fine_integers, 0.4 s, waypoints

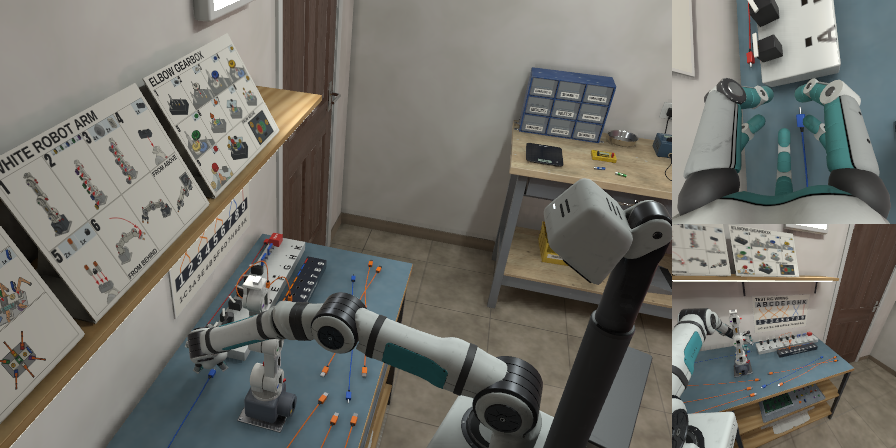R 863 0 87, 44 -50 -74, -50 55 -67, 52, tips 0 -34 146, 32 -10 147, 20 28 147, -20 28 147, -32 -10 147. Base. Camera -49 853 1289, 44 -72 -53, -84 -55 5
86346,-44,8664,-9681,25462,-9797,5174,0,-3362,14642,3234,-1046,14670,1986,2782,14666,-1963,2754,14657,-3220,-1039,14710,0,0,0

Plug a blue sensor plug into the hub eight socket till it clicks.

86352,-49,5027,-9821,25158,-9909,5181,0,-3369,14641,3215,-1085,14667,1984,2742,14661,-1962,2763,14652,-3227,-1047,14705,-2,-6,-1
